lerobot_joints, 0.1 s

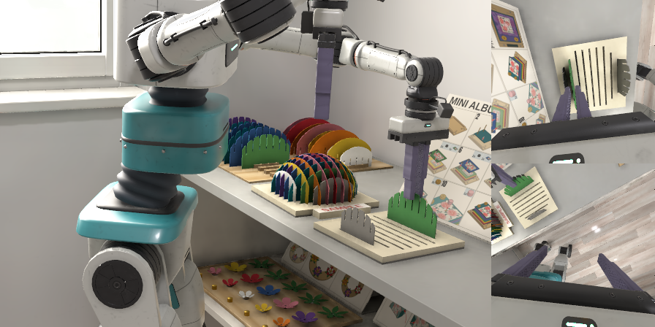R joints 116 52 -84 122 119 -104 74, 329 -200 325, 0 0 -100, 0 -100 0, 128. L joints 82 21 -88 76 83 -87 2, 534 101 95, 1 0 -100, -80 -60 0, 12. Torso joints 386. Base. Camera 334 -1607 573, -9 96 -25, 99 11 4
{"right_j1.pos": 116.3, "right_j2.pos": 52.1, "right_j3.pos": -83.6, "right_j4.pos": 122.0, "right_j5.pos": 118.7, "right_j6.pos": -103.6, "right_j7.pos": 74.2, "right_grip.pos": 100, "left_j1.pos": 82.0, "left_j2.pos": 21.3, "left_j3.pos": -88.1, "left_j4.pos": 76.1, "left_j5.pos": 82.7, "left_j6.pos": -86.9, "left_j7.pos": 1.7, "left_grip.pos": 10, "t1.pos": 386.5, "forward.pos": 0.0, "left.pos": 0.0, "turn_left.pos": 0.0}

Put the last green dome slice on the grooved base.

{"right_j1.pos": 116.3, "right_j2.pos": 52.2, "right_j3.pos": -83.6, "right_j4.pos": 122.0, "right_j5.pos": 118.7, "right_j6.pos": -103.6, "right_j7.pos": 74.3, "right_grip.pos": 100, "left_j1.pos": 82.6, "left_j2.pos": 21.4, "left_j3.pos": -87.7, "left_j4.pos": 76.4, "left_j5.pos": 83.1, "left_j6.pos": -87.6, "left_j7.pos": 1.8, "left_grip.pos": 10, "t1.pos": 386.6, "forward.pos": 0.0, "left.pos": 0.0, "turn_left.pos": 0.0}
